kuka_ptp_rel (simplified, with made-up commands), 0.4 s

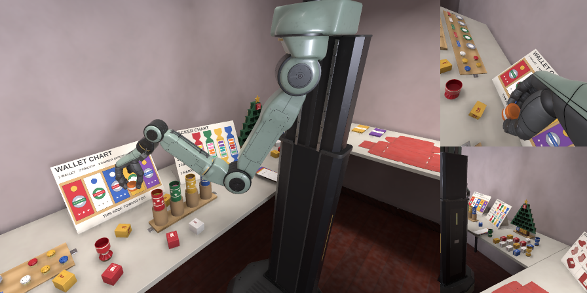R joints 51 19 109 -2 -89 2, 463 -449 211, 1 -1 -100, 59 -81 2, 30, tips 19 31 149, 31 80 150, 8 80 150, -14 52 67. Torso joints 699. Base. Camera 731 360 727, -62 -66 -42, -73 69 -2

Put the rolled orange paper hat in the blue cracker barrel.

PTP_REL {A1 8.57, A2 -6.80, A3 13.10, A4 4.47, A5 -6.37, A6 -4.86}
GRIP(15.5)
